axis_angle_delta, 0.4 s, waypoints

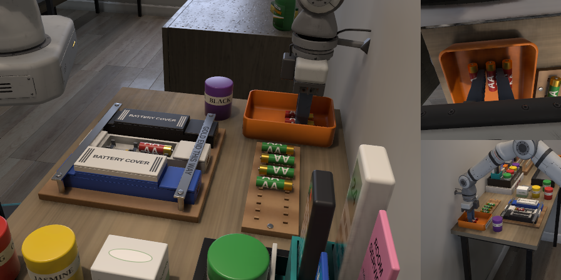R 608 -322 19, -1 0 -100, -33 -94 0, 17. Camera 350 -929 376, 14 83 -53, 99 -15 2

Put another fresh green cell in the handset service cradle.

position: -0.1 0.1 1.1; rotation: -0.10 -0.99 -0.04 0.5
